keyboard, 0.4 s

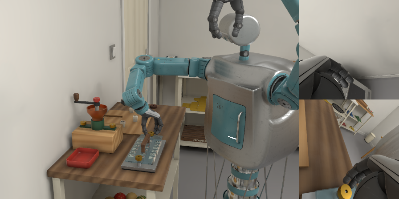R 12 564 1279, 0 100 -1, 84 0 54, 35, tips 14 22 124, 24 72 126, 7 72 125. L 194 65 778, 0 100 0, 88 0 47, 45, tips 15 -17 124, 21 -77 125, 4 -77 125. Base. Camera 1471, 0 30 95, 100 -1 0

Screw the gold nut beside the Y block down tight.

R> d1 f1 q47 x9 thumb 1 5 1 index 0 -7 0 middle 0 -5 0
